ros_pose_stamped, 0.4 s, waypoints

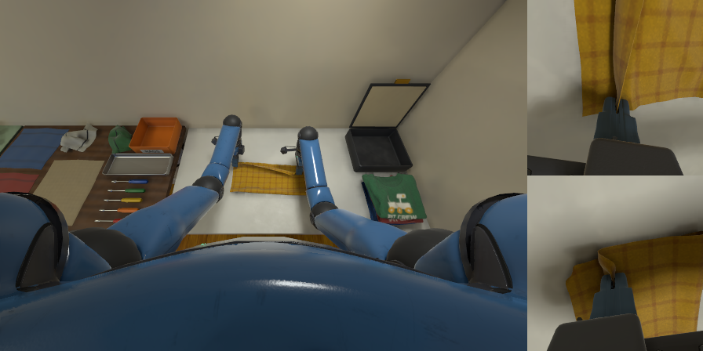R 508 -174 27, -20 0 -98, -98 -3 20, 2. L 553 145 26, -30 6 -95, -93 20 31, 2. Base. Head 0 63. Camera 93 0 796, 46 0 -89, 0 -100 0
right_pose: {position: {x: 0.5080, y: -0.1744, z: 0.0272}, orientation: {x: 0.713, y: -0.695, z: -0.070, w: 0.069}}
right_gripper: {position: 0.0022}
left_pose: {position: {x: 0.5528, y: 0.1448, z: 0.0264}, orientation: {x: 0.620, y: -0.769, z: -0.120, w: 0.100}}
left_gripper: {position: 0.0018}
base: {forward: 0.0000, left: 0.0000, turn_left: 0.000}
head: {pan: 0.003, tilt: 1.098}

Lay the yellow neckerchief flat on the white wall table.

right_pose: {position: {x: 0.5279, y: -0.1742, z: 0.0276}, orientation: {x: 0.736, y: -0.669, z: -0.071, w: 0.075}}
right_gripper: {position: 0.0000}
left_pose: {position: {x: 0.5539, y: 0.1449, z: 0.0270}, orientation: {x: 0.620, y: -0.769, z: -0.121, w: 0.100}}
left_gripper: {position: 0.0003}
